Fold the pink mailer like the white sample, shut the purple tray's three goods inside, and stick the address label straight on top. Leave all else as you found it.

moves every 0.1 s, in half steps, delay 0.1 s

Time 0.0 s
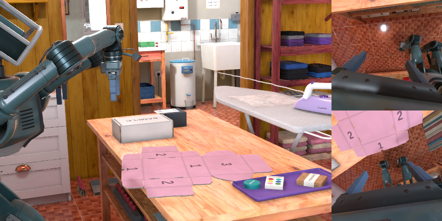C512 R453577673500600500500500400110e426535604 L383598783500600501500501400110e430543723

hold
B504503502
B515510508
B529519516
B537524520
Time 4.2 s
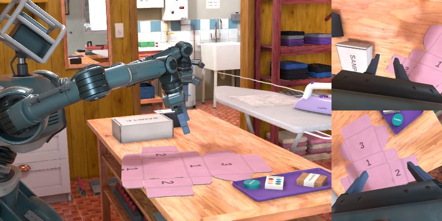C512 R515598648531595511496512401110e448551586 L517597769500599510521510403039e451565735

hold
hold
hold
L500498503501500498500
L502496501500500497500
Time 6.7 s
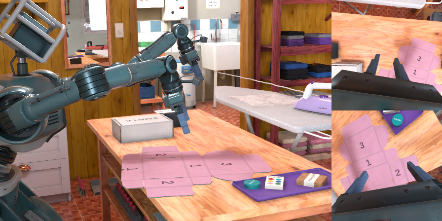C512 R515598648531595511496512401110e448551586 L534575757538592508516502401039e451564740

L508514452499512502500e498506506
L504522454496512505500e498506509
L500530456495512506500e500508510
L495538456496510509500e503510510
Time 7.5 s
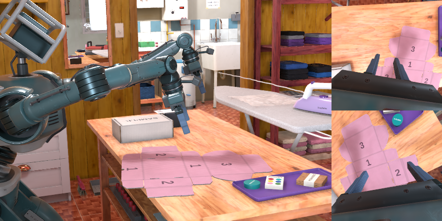C512 R515598648531595511496512401110e448551586 L535585740532595500502499400039e451568743

L481554476494504518500e498508509
L479552482494502518500e500510507
L478550486494500518500e500510507
L478548489494500518500e498506506
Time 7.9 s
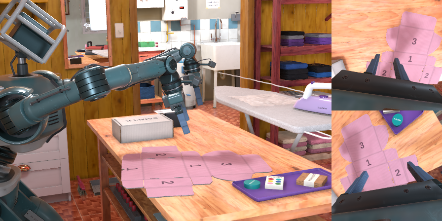C512 R515598648531595511496512401110e448551586 L531597734519598495500495400039e451570745

L479546492495498516500e500508507
L479542495495498516500e498506506
L480538497495496514500e500508510
L481534499496496512500e501508508
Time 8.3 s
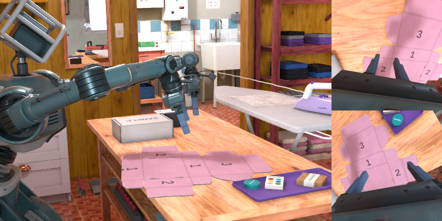C512 R515598648531595511496512401110e448551585 L527606732508599492502492400039e451571746

L483530500496496512500e498508506
L486524499497498510500e498502503
L487520500498498509500
L490514500498498506500
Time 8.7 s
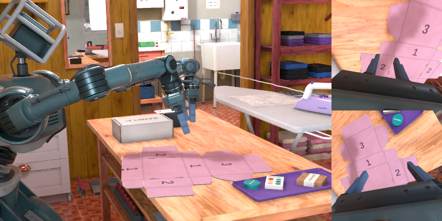C512 R515598648531595511496512401110e448551586 L523614732499599489505489401039e451573748

L493510500499498504500
L497506500
L500502500499500502500
L500500500
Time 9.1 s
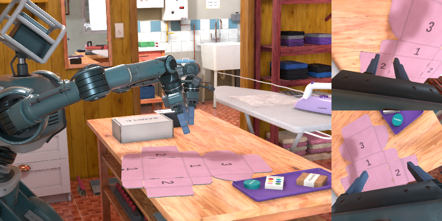C512 R515598648531595511496512401110e448551586 L522616732496599488507488401039e451574748

hold
hold
R512540491500496510460 L496520499501500496500
R525580483500490520460 L490540500500498493500
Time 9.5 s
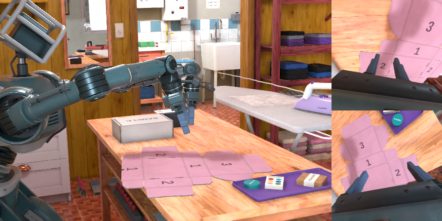C512 R515598648531595511496512401110e448551586 L522616732495599487507488401039e451574748

R531602481499486524460 L487552500500498493500e482532564
R529598481501486523460 L487548498500498493500
R527596480499488522460 L485550497500500493500
R527600480499488522460 L488556499499500494500
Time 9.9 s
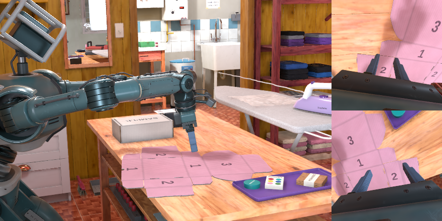C512 R520616644514598513502512401082e453561590 L520625732501599488507488401039e448580759

R521596485500492517467 L493564502500500500500
R511590488499496512500 L498568503499500504500
R505568494498498506500 L500556500
R501548498 L500540500
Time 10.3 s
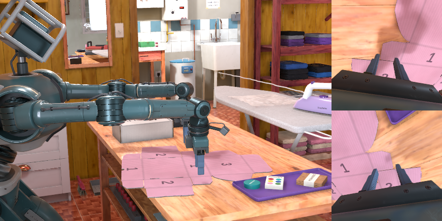C512 R524634641501599513507513401050e458574598 L518636732502599488507488401039e446587762

R500532500500500500500 L499530502
R500528500 L499526502
R501518498 L500516500
hold
